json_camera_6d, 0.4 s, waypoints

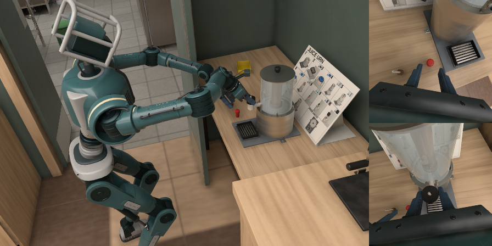R 293 -105 1490, 72 42 56, 25 59 -77, 38. L 232 -98 1671, 63 70 35, -30 63 -71, 40. Base. Camera 1080, -12 -77 -63
{"right": {"position": [0.293, -0.105, 1.490], "rotation": [0.652, -0.688, -0.318, 0.249, 0.590, -0.768], "gripper": 0.038}, "left": {"position": [0.232, -0.098, 1.671], "rotation": [0.719, -0.342, -0.605, -0.301, 0.632, -0.715], "gripper": 0.040}, "base": [0.000, 0.000, 0.000]}

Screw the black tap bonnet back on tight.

{"right": {"position": [0.295, -0.104, 1.491], "rotation": [0.564, -0.319, -0.762, -0.518, 0.581, -0.628], "gripper": 0.000}, "left": {"position": [0.232, -0.098, 1.671], "rotation": [0.719, -0.342, -0.605, -0.301, 0.631, -0.715], "gripper": 0.040}, "base": [0.000, 0.000, 0.000]}
